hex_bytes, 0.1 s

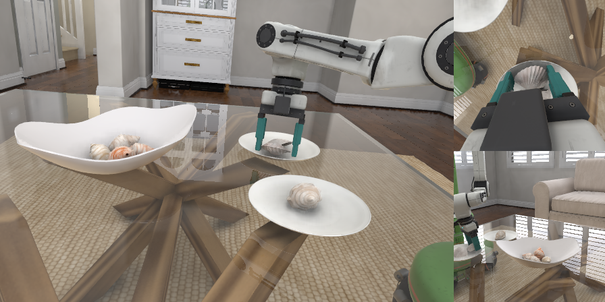R 133 247 698, -6 98 -20, -96 0 27, 70. Camera 731, 3 35 94, 100 -8 0

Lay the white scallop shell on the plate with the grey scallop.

7FA7FF8088008008004F0
